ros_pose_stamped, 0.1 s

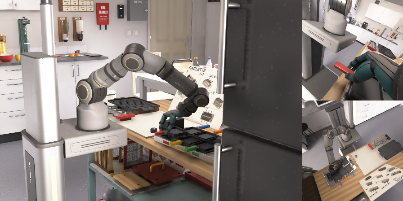R 294 -195 931, -40 6 -91, -10 99 11, 11, tips 13 26 104, 20 50 105, 5 50 105. Base. Camera -612 -1451 1409, 54 81 -22, 83 -56 0
pose: {position: {x: 0.2936, y: -0.1953, z: 0.9311}, orientation: {x: 0.060, y: -0.976, z: -0.044, w: 0.205}}
gripper: {position: 0.0109}
thumb: {thumb_x: 0.0130, thumb_y: 0.0263, thumb_z: 0.1042}
index: {index_x: 0.0198, index_y: 0.0496, index_z: 0.1054}
middle: {middle_x: 0.0049, middle_y: 0.0500, middle_z: 0.1050}
base: {forward: 0.0000, left: 0.0000, turn_left: 0.000}

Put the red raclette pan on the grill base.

pose: {position: {x: 0.2940, y: -0.1954, z: 0.9225}, orientation: {x: 0.062, y: -0.978, z: -0.052, w: 0.194}}
gripper: {position: 0.0000}
thumb: {thumb_x: 0.0148, thumb_y: 0.0427, thumb_z: 0.0986}
index: {index_x: 0.0183, index_y: 0.0406, index_z: 0.1022}
middle: {middle_x: 0.0045, middle_y: 0.0426, middle_z: 0.1015}
base: {forward: 0.0001, left: -0.0002, turn_left: 0.000}
